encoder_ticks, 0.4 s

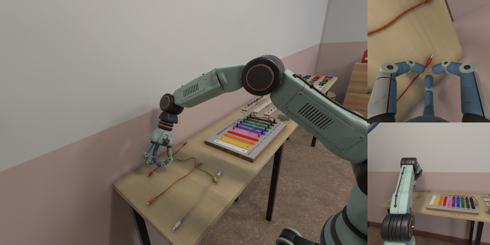R joints -13 35 69 33 59 -32, 589 263 38, 1 52 -85, 88 40 26, 17, tips 0 -18 131, 14 8 131, -14 8 131. Torso joints 87. Base. Camera 53 584 495, 66 -62 -42, -72 -69 -9
1901,2445,2835,2419,2725,1688,17,0,-18,131,14,8,131,-14,8,131,87,0,0,2048

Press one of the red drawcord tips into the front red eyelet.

1885,2547,2693,2403,2828,1610,19,0,-17,132,15,9,133,-15,9,133,87,0,0,2048
